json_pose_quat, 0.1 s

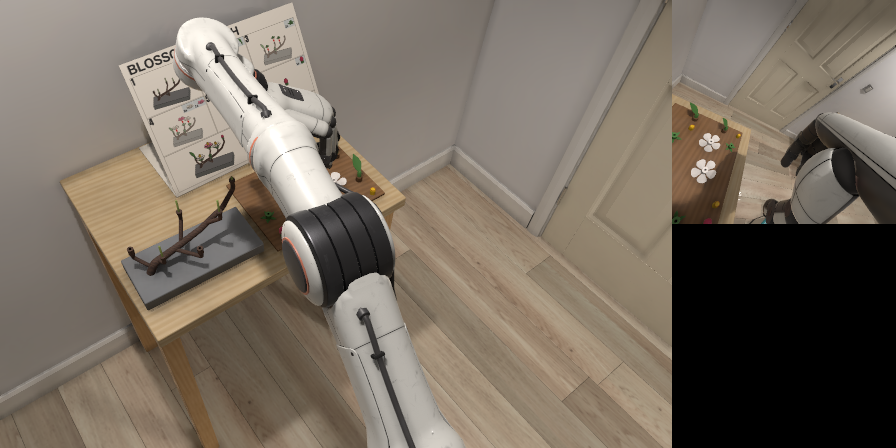R 580 -411 228, -15 4 -99, -61 -79 6, 35, tips 21 27 177, 22 105 178, 9 62 106, -14 57 94, -31 56 85. Base. Camera 124 175 997, 34 -52 -79, -81 -59 4
{"arm": {"position": [0.580, -0.411, 0.228], "rotation": [0.006, 0.943, -0.323, -0.080], "gripper": 0.035, "thumb": [0.021, 0.027, 0.177], "index": [0.022, 0.105, 0.178], "middle": [0.009, 0.062, 0.106], "ring": [-0.014, 0.057, 0.094], "little": [-0.031, 0.056, 0.085]}, "base": [0.000, 0.000, 0.000]}

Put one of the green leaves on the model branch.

{"arm": {"position": [0.587, -0.410, 0.225], "rotation": [0.001, 0.941, -0.329, -0.079], "thumb": [0.021, 0.027, 0.176], "index": [0.021, 0.105, 0.178], "middle": [0.009, 0.062, 0.105], "little": [-0.030, 0.056, 0.085]}}
